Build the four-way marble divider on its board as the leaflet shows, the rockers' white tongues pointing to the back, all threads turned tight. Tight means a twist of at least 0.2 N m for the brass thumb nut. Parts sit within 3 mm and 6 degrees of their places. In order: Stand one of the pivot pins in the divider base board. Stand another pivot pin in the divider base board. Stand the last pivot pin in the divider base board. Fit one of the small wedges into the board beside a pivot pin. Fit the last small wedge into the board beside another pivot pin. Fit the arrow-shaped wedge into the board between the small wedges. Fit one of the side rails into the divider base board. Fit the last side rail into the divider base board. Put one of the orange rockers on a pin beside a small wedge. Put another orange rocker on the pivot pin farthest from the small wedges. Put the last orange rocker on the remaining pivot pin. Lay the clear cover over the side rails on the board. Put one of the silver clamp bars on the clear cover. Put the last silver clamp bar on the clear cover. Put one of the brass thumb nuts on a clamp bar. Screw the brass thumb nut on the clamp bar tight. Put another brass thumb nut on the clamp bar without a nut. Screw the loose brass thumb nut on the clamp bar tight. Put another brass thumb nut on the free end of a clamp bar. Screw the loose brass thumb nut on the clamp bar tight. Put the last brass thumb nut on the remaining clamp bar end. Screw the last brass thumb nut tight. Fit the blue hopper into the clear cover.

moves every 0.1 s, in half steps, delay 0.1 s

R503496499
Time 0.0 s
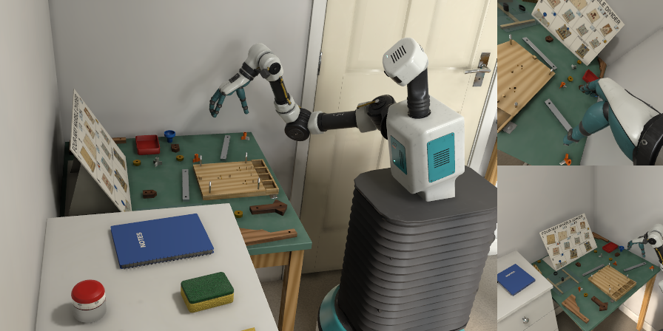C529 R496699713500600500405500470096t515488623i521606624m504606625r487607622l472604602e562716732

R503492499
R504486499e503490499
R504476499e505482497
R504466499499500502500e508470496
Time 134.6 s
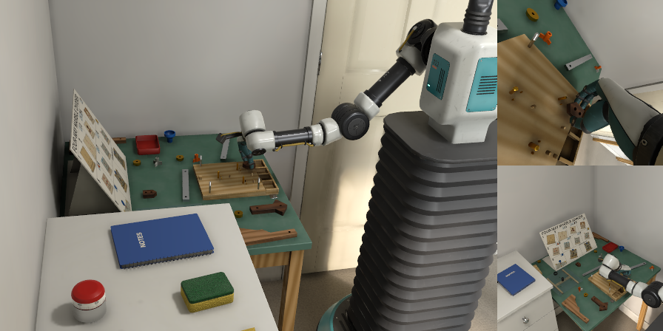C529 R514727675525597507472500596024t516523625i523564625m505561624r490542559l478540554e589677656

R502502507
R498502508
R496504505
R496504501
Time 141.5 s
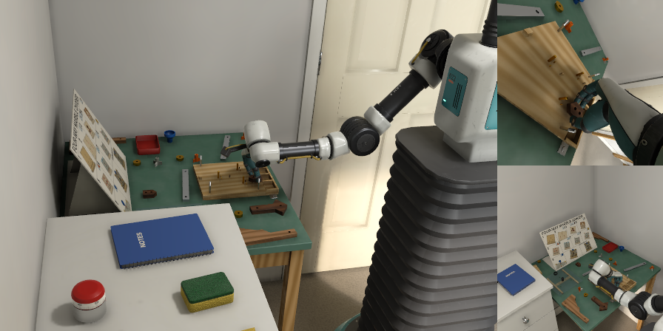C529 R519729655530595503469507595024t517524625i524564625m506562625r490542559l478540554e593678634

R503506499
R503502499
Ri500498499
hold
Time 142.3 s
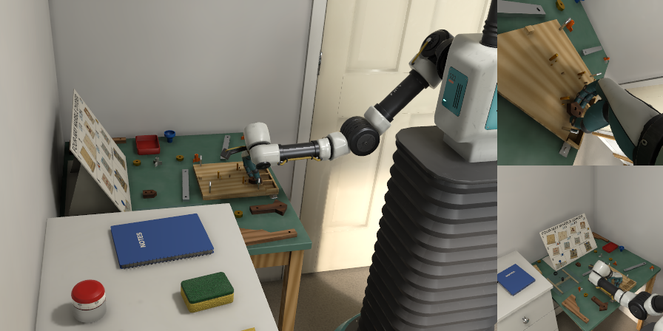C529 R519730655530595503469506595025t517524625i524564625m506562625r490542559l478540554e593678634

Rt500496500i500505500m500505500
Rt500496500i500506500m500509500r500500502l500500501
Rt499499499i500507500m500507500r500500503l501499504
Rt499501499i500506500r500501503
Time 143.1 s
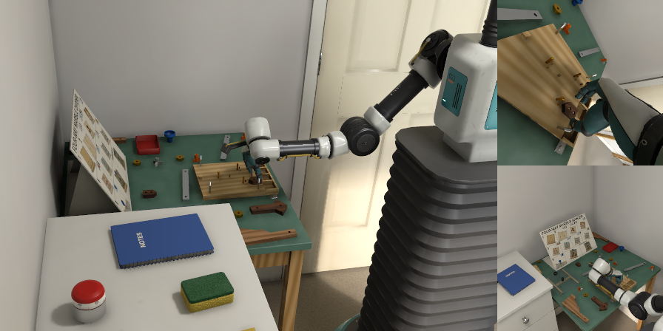C529 R519724655529596503469506595045t515518624i524580625m506576625r490542563l478539559e593678634

R526428574501514503500t500500501r500499501
R536460602499520504500r500499501
R543486619499522504500t501502500r500499501
R546496624500524506500
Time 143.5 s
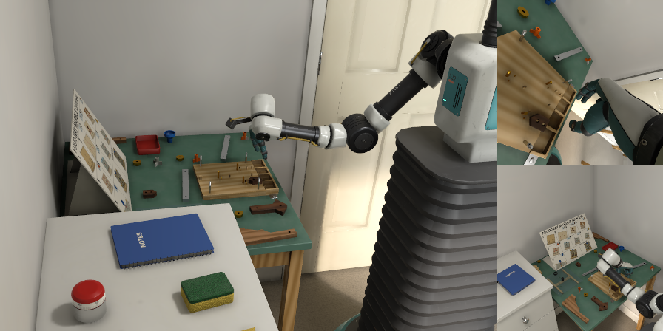C529 R524713671527596500478506597045t514516625i524577625m506576625r490541565l478539560e595680644

R545496626502524507500r500499501
R545496622503524505500
R545494622503524505500
R545494622503524505500
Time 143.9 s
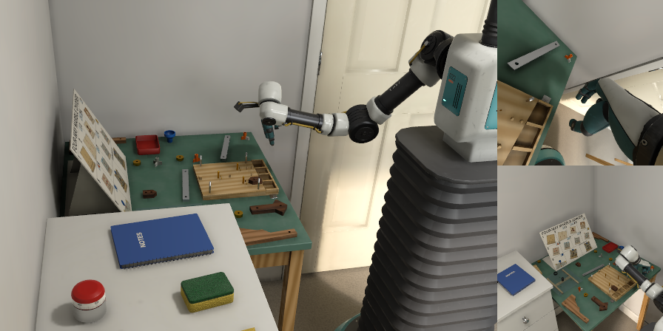C529 R533713696523597497495505600044t515517624i524577625m506576625r490540566l478539560e601682665

R545494622502524507500
R545496622502524507500
R545496622502524507500
R543496619503522505500
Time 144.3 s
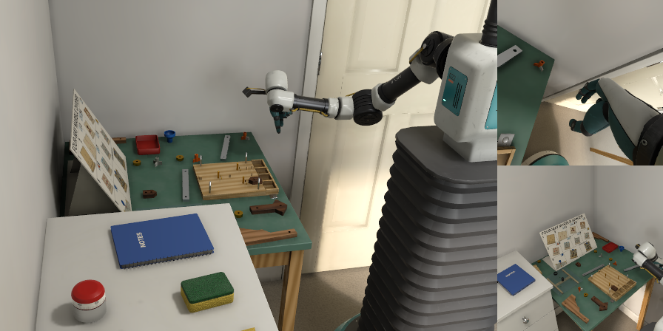C529 R541713721518598494511504599044t515517624i524577625m506576625r490540566l478539560e609677687

R541494608503520505500
R535494591503518503500
R524494561501512503500
R512496529
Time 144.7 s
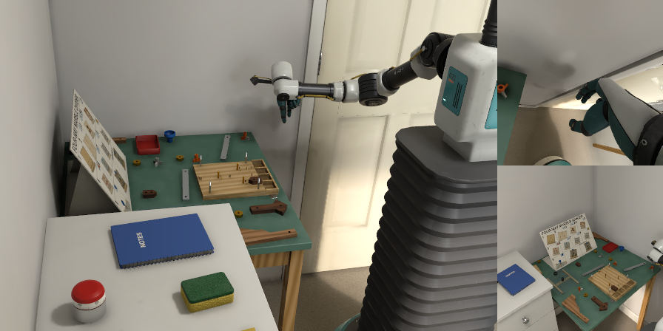C529 R548713741514599493524503597044t515517624i524577625m506576625r490540566l478539560e615667702

hold
hold
hold
hold
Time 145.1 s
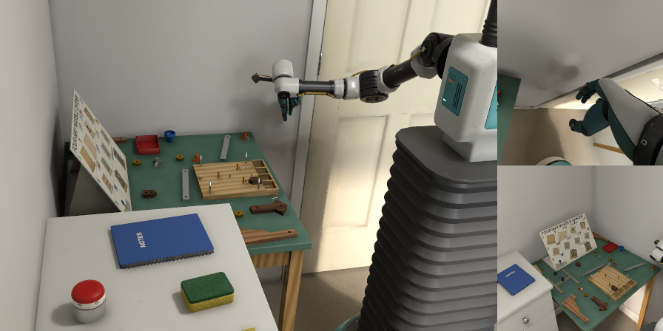C529 R549712744514599493525503597044t515517624i524577625m506576625r490540566l478539560e616665705

hold
B500498505
B500494513
B500488523
R500498500500502500500 B499483533
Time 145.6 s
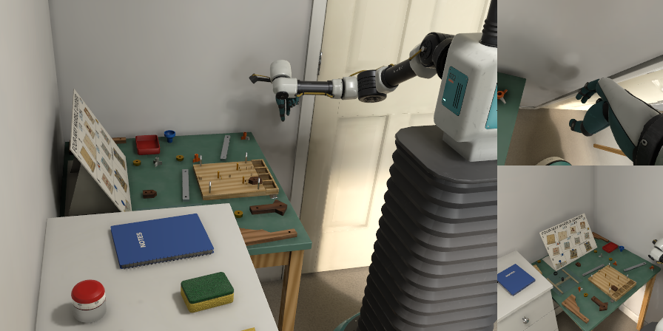C529 R546712742514599494523503597044t515517624i524577625m506576625r490540566l478539560e614665705

B499479542
B500475550
B500470558
B500467566
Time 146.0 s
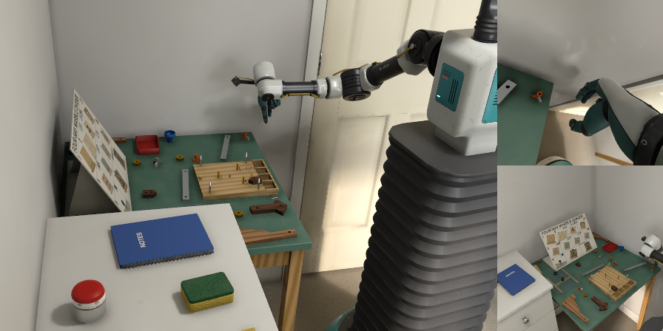C529 R527712736514599495511503599044t515517624i524577625m506576625r490540566l478539560e601665707

B500464572
B501462576
R501498498 B501460579
B501458583
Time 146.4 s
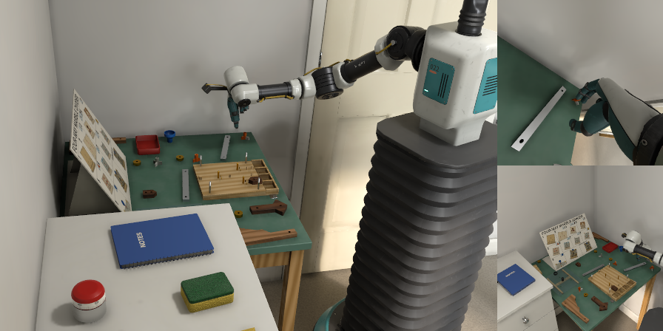C529 R498712720515599498490503599044t515517624i524577625m506576625r490540566l478539560e577665707

B501457584
B501456586
B501458585
B501459583
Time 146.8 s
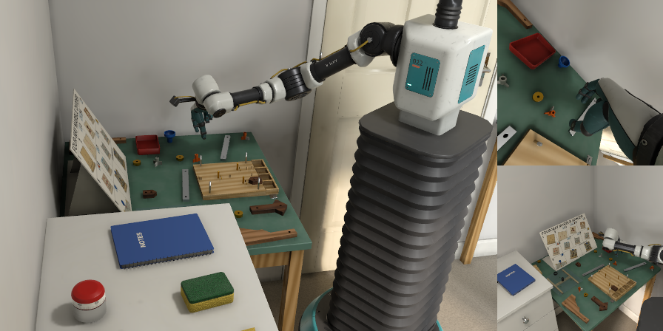C529 R469713695515599502466503594044t515517624i524577625m506576625r490540566l478539560e549665702

B501460580
B501461576
B500465570
B500468564
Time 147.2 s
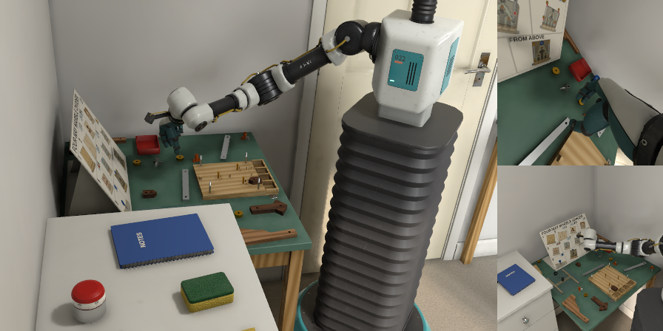C529 R448713665514599506446503584044t515517624i524577625m506576625r490540566l478539560e525666690

B500472557
B500475549
B500480540
B499484531
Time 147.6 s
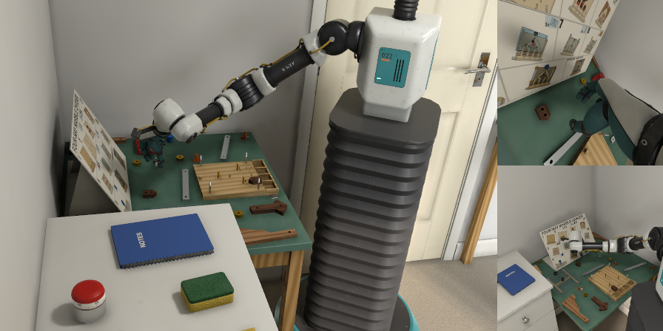C529 R438713642513599508433503575044t515517624i524577625m506576625r490540566l478539560e509666678

B499489522
B500494512
hold
hold
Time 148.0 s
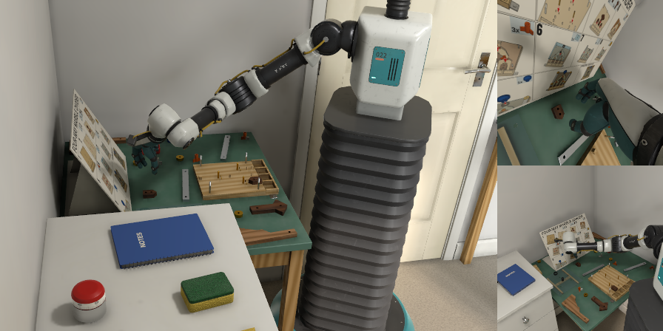C529 R435713633513599508429503571044t515517624i524577625m506576625r490540566l478539560e503666672

hold
hold
hold
R501514503496524505500
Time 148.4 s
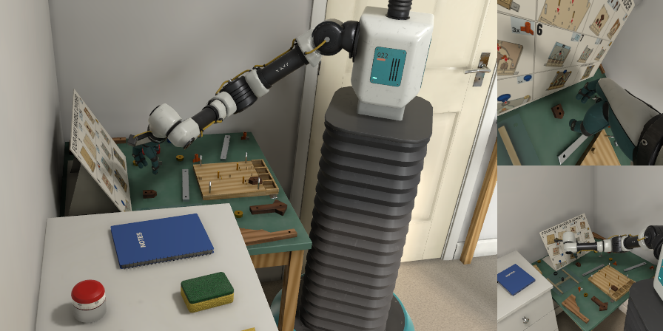C529 R436712633513599508429503571044t515517624i524577625m506576625r490540566l478539560e503665672

R503532503494548511500
R503546503495564515500
R503546503496566518500
R503540503497558516500
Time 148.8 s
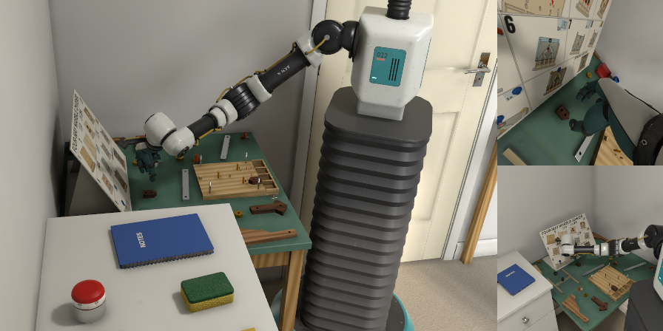C529 R435720634507600502456501590044t515517624i524577625m506576625r490540566l478539560e505668665

R504528501498542512500
R504512501500522506500
hold
R503496503499502502500
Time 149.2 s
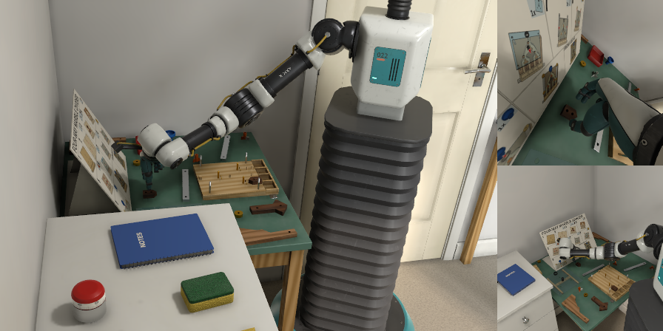C529 R435725634500600500480500598044t515517624i524577625m506576625r490540566l478539560e507669655

hold
R502496501500500500500
hold
hold
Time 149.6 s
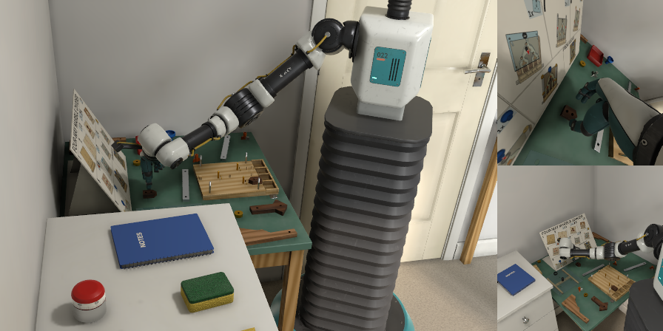C529 R435725634500600500480500598044t515517624i524577625m506576625r490540566l478539560e507669656

hold
R502520501
R503542499499502502500
R504548499
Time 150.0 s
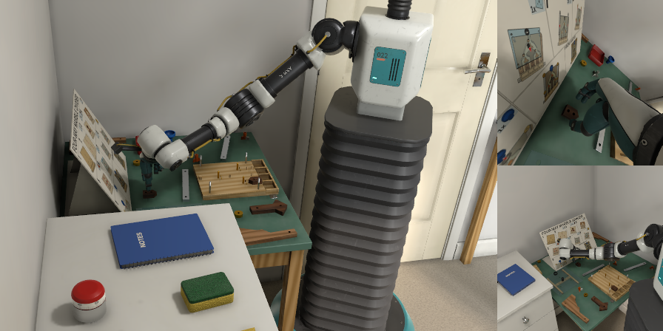C529 R435728634500600500480500598044t515517624i524577625m506576625r490540566l478539560e507669654

R503536499
R502520501
hold
hold
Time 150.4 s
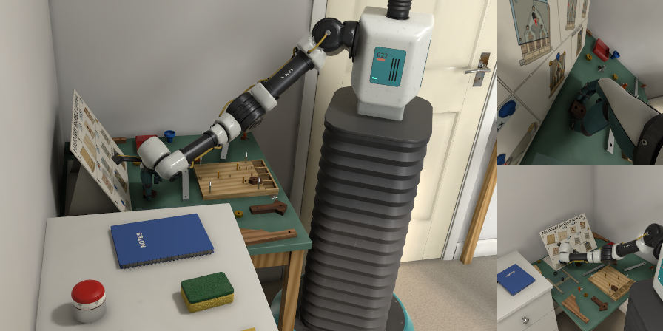C529 R435735633500600500481500598044t515517624i524577625m506576625r490540566l478539560e509670649

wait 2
Rt500505500i500496500m500495500
hold
Ri500496500m500495500
Rt500504500i500496500m500495500
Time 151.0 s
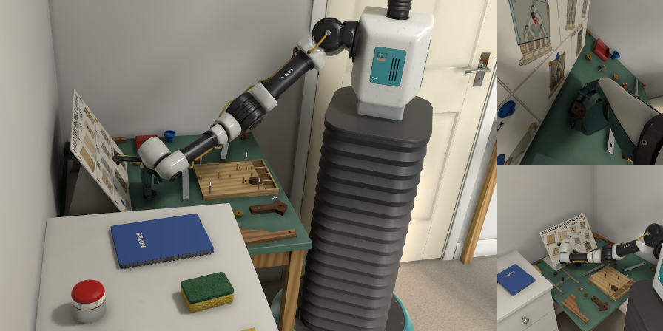C529 R435735633500600500481500598038t515521624i524574625m506573625r490540566l478539560e509670649

Ri500496500m500495500
Rt500504500i500496500m500495500
Rt500504500i500496500m500495500
Rt500504500i500496500m500495500
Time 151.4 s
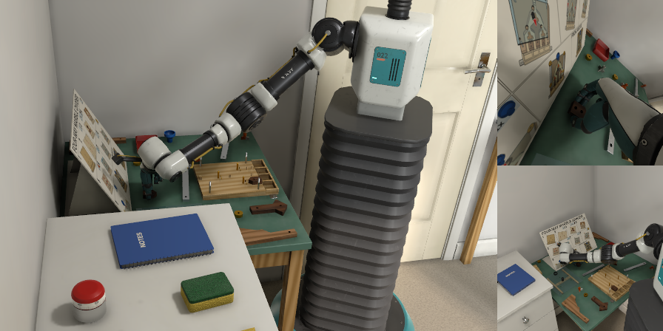C529 R435735633500600500481500598028t515525624i524569625m506567625r490540566l478539560e509670649

Rt500499500i500496500m500500499
Ri500498500m500500499
Rt500506499m500497499r500500499l500500499
Rt500509498m500495499r500500497l501500497
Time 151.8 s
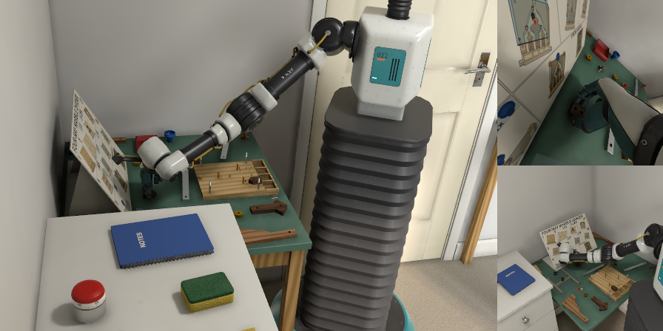C529 R435735633500600500481500598027t515524625i524566625m506566625r490540566l478539560e509670649

Rm500496499
Rr500500497
Rt500506499r500500497l500500498
Rl500500498
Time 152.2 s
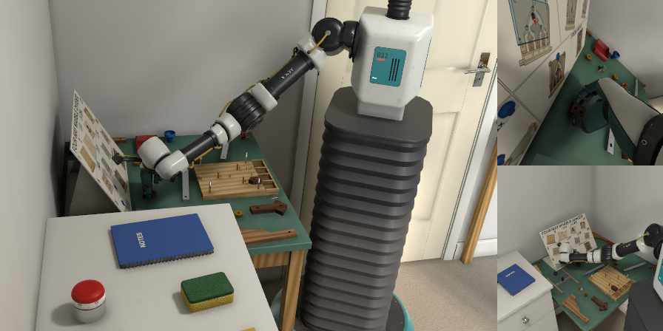C529 R435735633500600500481500598024t515526624i524566625m507565625r490540562l479539557e509670649

hold
Rr500501498l500501498
R504476501
R504440501
R503410503
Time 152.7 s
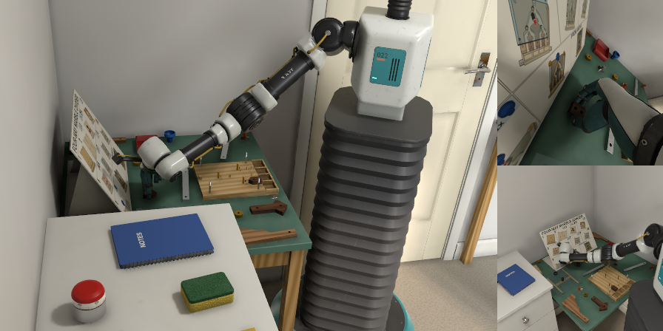C529 R435734633500600500481500598025t515526624i524566625m507565625r490541559l478540554e509670649

R503402503
R503422503
R502458501
hold
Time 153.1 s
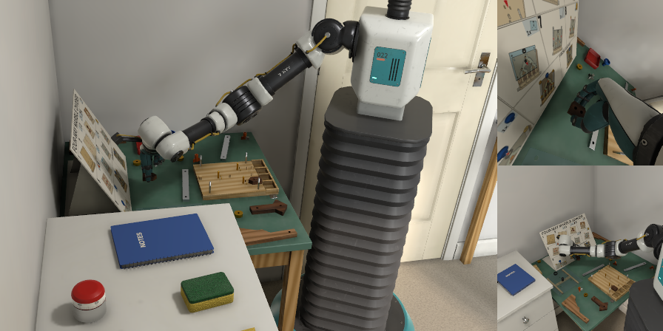C529 R435718634499600500481500598025t515526624i524566625m507565625r490541559l478540554e505668658

hold
hold
R504494501
B500503494
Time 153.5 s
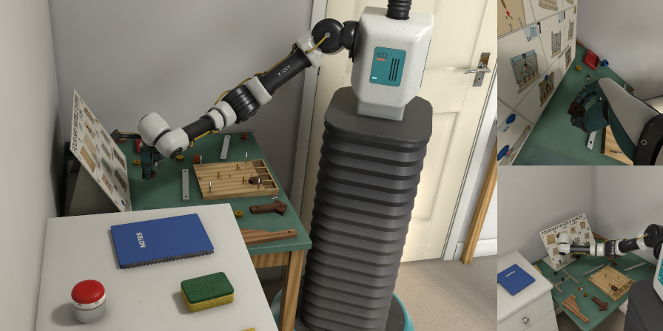C529 R435717633500600500481500598025t515526624i524566625m507565625r490541559l478540554e505667658

B500509484
R503494503500500500500 B501516472
B502522461
B502527450
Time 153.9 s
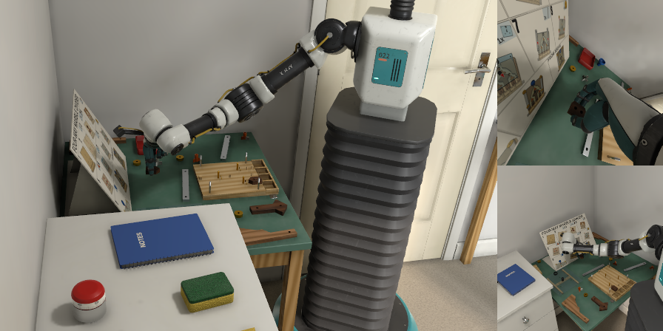C529 R438717642500600500486500599025t515526624i524566625m507565625r490541559l478540554e508667662

R506496500 B503533440
B504537433
B504540427
B504542421
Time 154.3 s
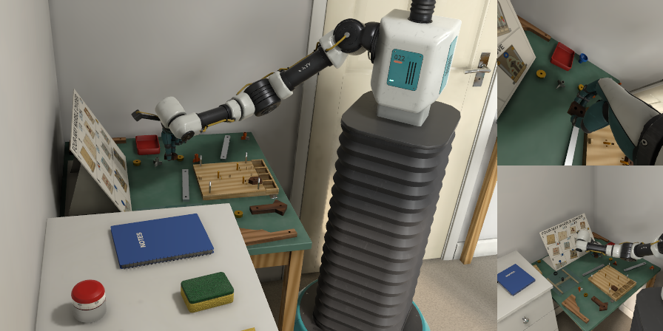C529 R451716667500600500504500600025t515526624i524566625m507565625r490541559l478540554e522667674

B505544419
B505545418
B505544419
B505542422
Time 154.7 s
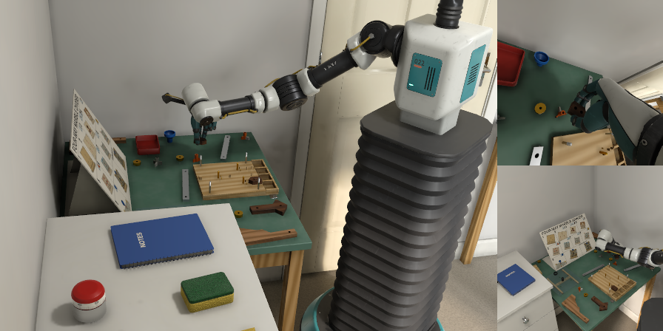C529 R474716697500600500527500596025t515526624i524566625m507565625r490541559l478540554e544667686

B505540427
B504537432
Rt501506499i499498499m499495499r500501500 B503532440
B502528449
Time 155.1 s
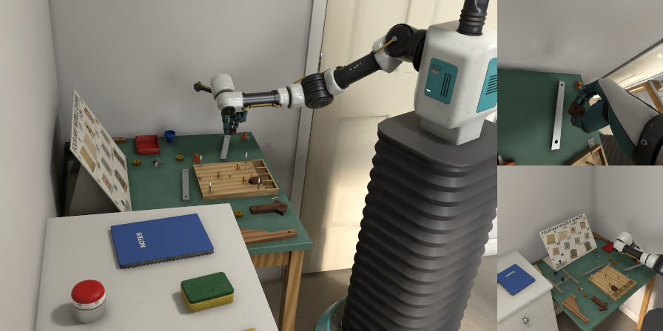C529 R500716717500600500546500589025t515526624i524566625m507565625r490541559l478540554e567667693

B501522460
B501516471
B501509483
hold
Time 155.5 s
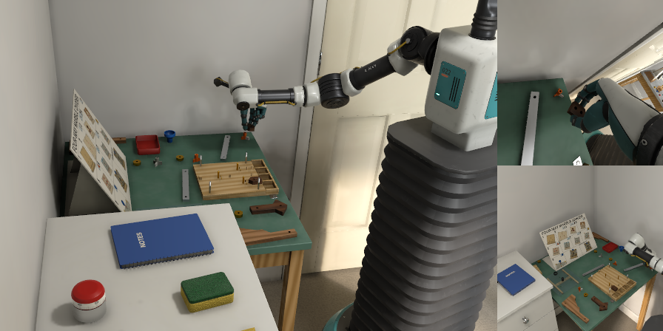C529 R515716726499600500556500583025t516526624i523566625m506564626r490542559l478540554e581667694

hold
hold
hold
hold
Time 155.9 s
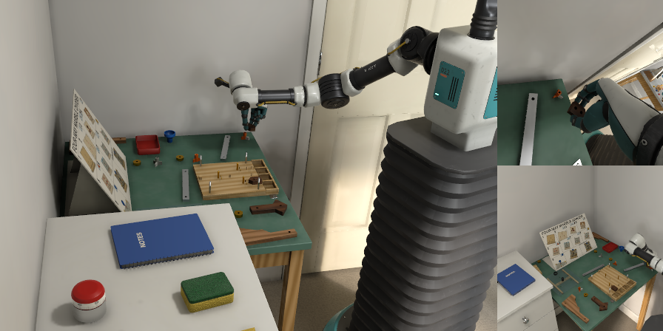C529 R515717727500600500556500583025t516526624i523566625m506564626r490542559l478540554e582667694

R503492497
R503492499t499506499i500498500
R503492499
hold
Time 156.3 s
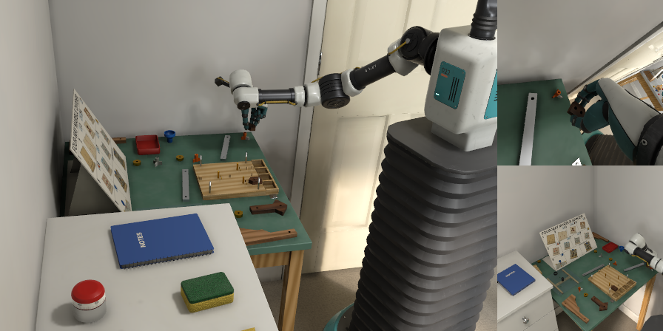C529 R515716726500600500556500583025t516526625i523566625m506564626r490542559l478540554e582667694

hold
hold
R503496499 B503499500
B512497500
B523495501
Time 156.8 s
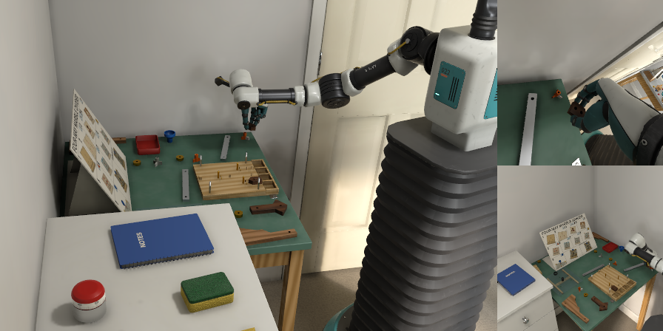C529 R515716726500600500556500583025t516526625i523566625m506564626r490542559l478540554e581667695

B530494502
B528495502
B518497501
hold
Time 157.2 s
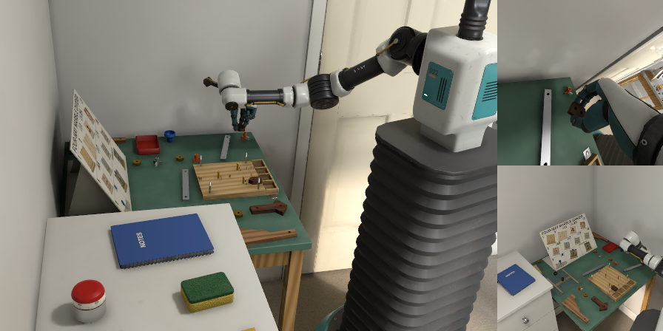C529 R503716722500600500556500583025t516526625i523566625m506564626r490542559l478540554e571667691

hold
hold
hold
hold
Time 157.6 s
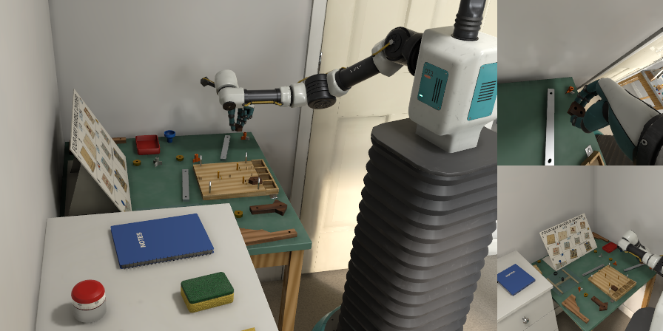C529 R503715723499600500556500583025t515526625i523566625m506564626r490542559l478540554e570667692

hold
hold
hold
hold
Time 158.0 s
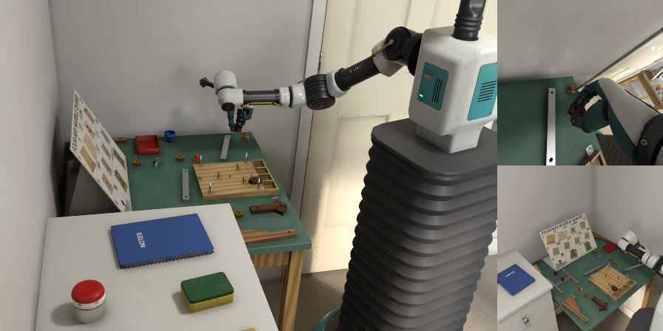C529 R502716722500600500556500583025t515526625i523566625m506564626r490542559l478540554e569667691

R504496499
hold
R503498499e497490491
R503498499t498506499e495480484
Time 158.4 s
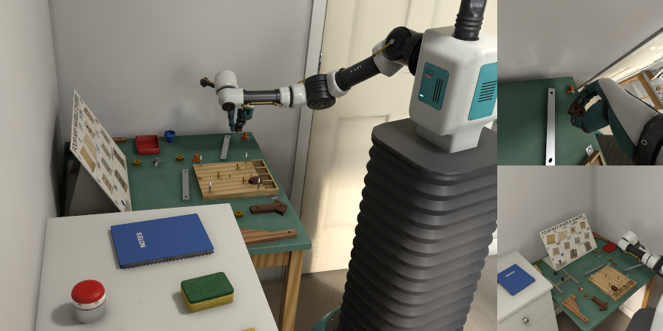C529 R502716722500600500556500583025t515526625i523566625m506564626r490542559l478540554e569667690

Re494470479
Re493468477
Re492464474
Re490462474
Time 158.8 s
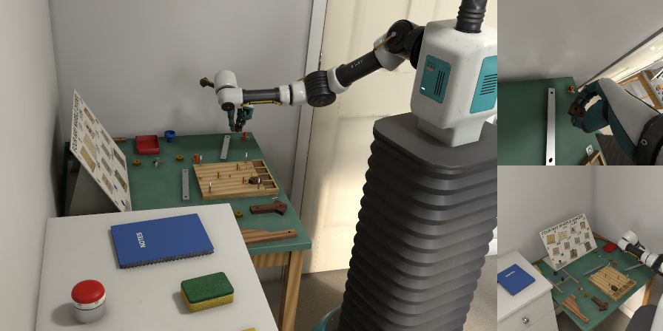C529 R502716722500600500556500583025t514525625i523566625m506564626r490542559l478540554e569663687

Re489462475
R503498497e488466477
R503494499t501507499i500499500e489470482
Re492478487
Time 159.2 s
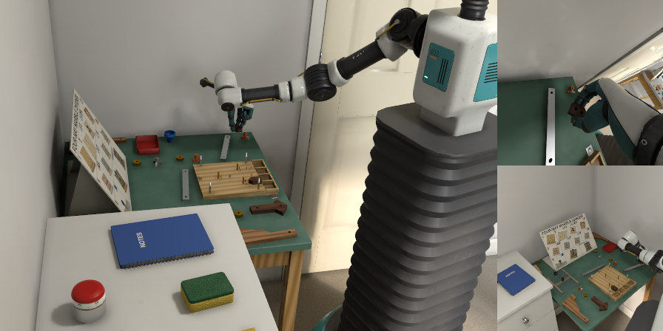C529 R502716722500600500556500583025t514525625i523566625m506564626r490542559l478540554e567656683

hold
hold
hold
hold
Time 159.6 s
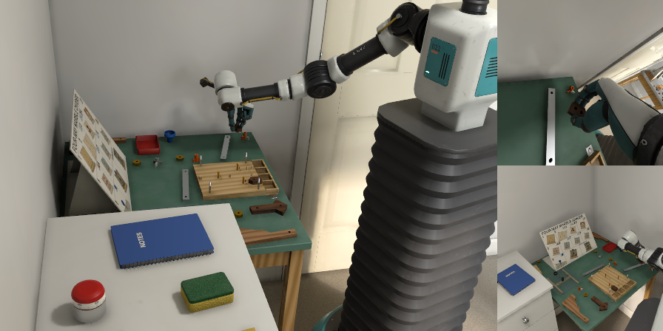C529 R502716722500600500556500583025t515526625i523566626m506564626r490542559l478540554e566653681

hold
hold
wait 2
Re500510506
R503492497e504522514
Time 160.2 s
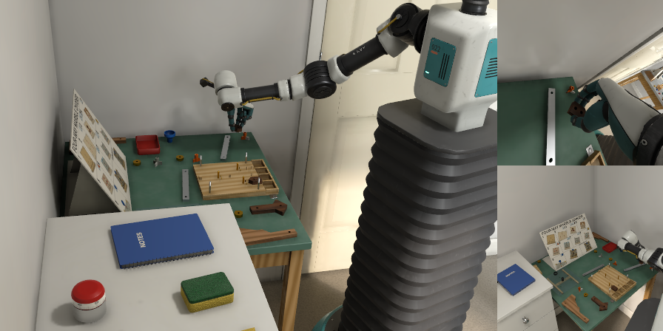C529 R502716722500600500556500583025t515526625i523566626m506564626r490542559l478540554e567653682

Re506532521
R503492499e505534523
Re503534522
Re503534522
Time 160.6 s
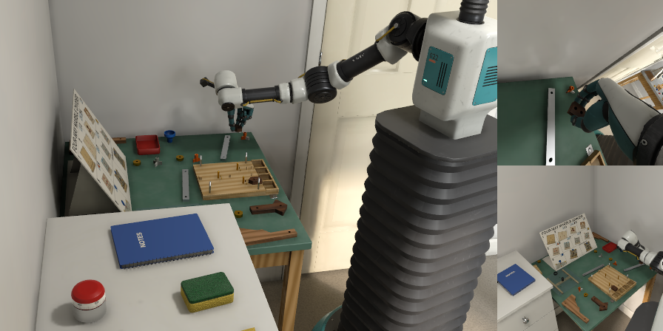C529 R502716722500600500556500583025t515526625i523566626m506564626r490542559l478540554e568659685

R503494499e501530521
Re499524516
Re498518512
R503496499
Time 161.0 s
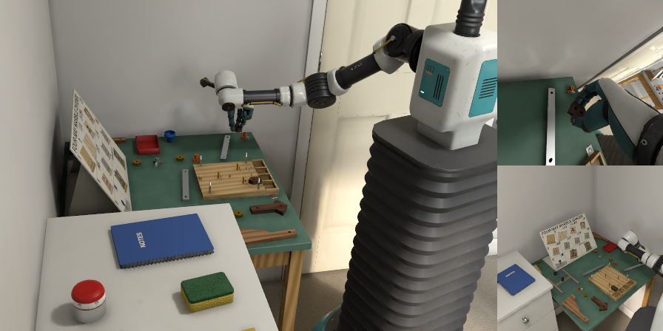C529 R502716722500600500556500583025t515526625i523566626m506564626r490542559l478540554e569665689

hold
hold
R499496483500476500500
R495498465500448500500
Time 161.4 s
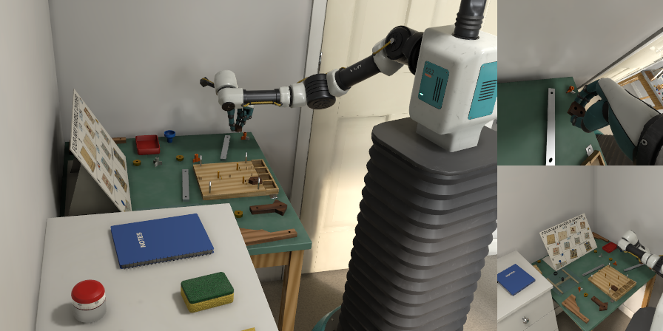C529 R502716722500600500555500583025t515526625i523566626m506564626r490542559l478540554e569667690

R491498451500424500500
R489496444500414500500
R486496439500408500500
R486498439500406500500
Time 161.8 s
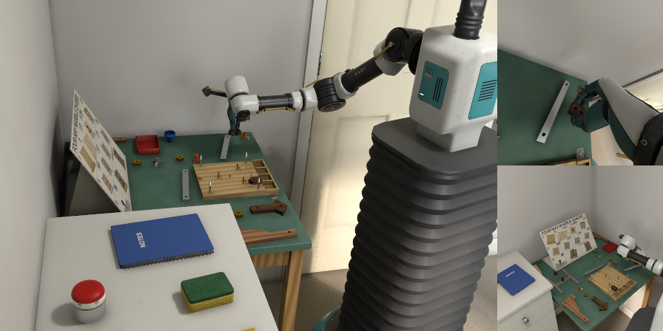C529 R500716712500600500506500600025t515526625i523566626m506564626r490542559l478540554e578671695

R484498438499406502500
R484496440497408501500
R484498438498406499500
R486498439498408499500
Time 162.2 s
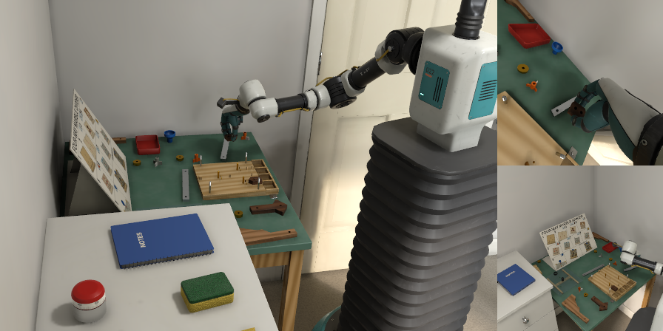C529 R496716700500600500445500583025t515526625i523566626m506564626r490542559l478540554e588671703

R484498438497408501500
R484496438497406501500
R484496440497406501500
R484496440497406501500
